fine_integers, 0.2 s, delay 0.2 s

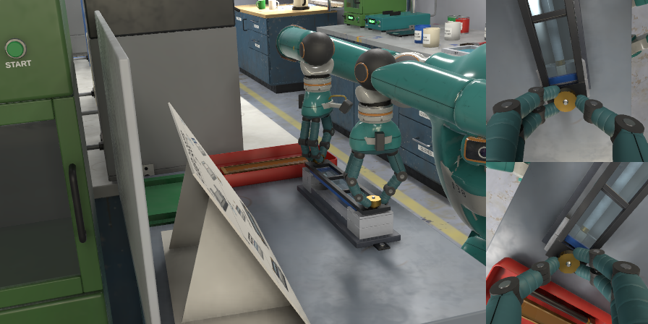R 335 -275 908, 1 0 -100, 94 33 1, 16, tips 0 -17 145, 12 15 146, -12 17 146. L 426 -17 906, 0 0 -100, -83 55 0, 16, tips 0 18 145, 12 -16 146, -12 -16 146. Base. Camera 1183 711 1334, -52 -79 -32, -83 56 -6
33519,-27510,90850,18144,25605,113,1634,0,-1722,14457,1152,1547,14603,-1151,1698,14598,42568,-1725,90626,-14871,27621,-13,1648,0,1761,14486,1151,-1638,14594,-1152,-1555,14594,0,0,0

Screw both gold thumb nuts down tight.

33621,-27559,90940,26485,16859,100,160,0,687,13254,1152,-458,13748,-1152,-276,13794,42556,-1722,90791,-14771,27674,-25,201,0,-657,13363,1151,652,13495,-1151,326,13790,-18,-13,-2
